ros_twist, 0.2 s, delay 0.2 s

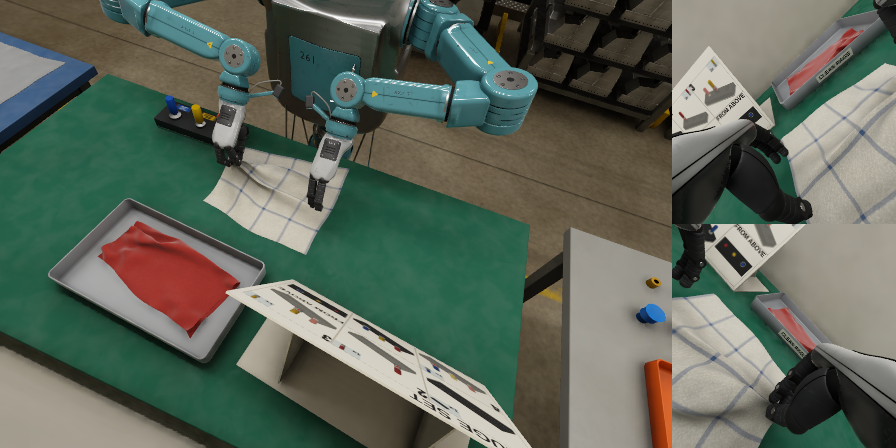R 488 -80 63, 0 -1 -100, 100 2 0, 1, tips 16 30 124, 21 45 124, 4 48 124. L 483 136 65, 0 1 -100, -100 -6 -1, 64, tips 15 -8 125, 21 -86 126, 4 -86 125. Base. Camera 949 288 686, -53 -12 -84, -36 93 9

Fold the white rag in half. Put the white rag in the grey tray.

right_twist: {linear: {x: 0.000, y: 0.000, z: 0.000}, angular: {x: 0.00, y: 0.00, z: 0.00}}
right_gripper: {position: 0.000}
right_thumb: {thumb_x: 0.000, thumb_y: 0.000, thumb_z: 0.000}
right_index: {index_x: 0.000, index_y: 0.000, index_z: 0.000}
right_middle: {middle_x: 0.000, middle_y: 0.000, middle_z: 0.000}
left_twist: {linear: {x: 0.000, y: -0.001, z: -0.095}, angular: {x: 0.00, y: 0.00, z: 0.00}}
left_gripper: {position: 0.064}
left_thumb: {thumb_x: 0.000, thumb_y: 0.000, thumb_z: 0.000}
left_index: {index_x: 0.000, index_y: 0.000, index_z: 0.000}
left_middle: {middle_x: 0.000, middle_y: 0.000, middle_z: 0.000}
cmd_vel: {linear: {x: 0.000, y: 0.000}, angular: {z: 0.00}}
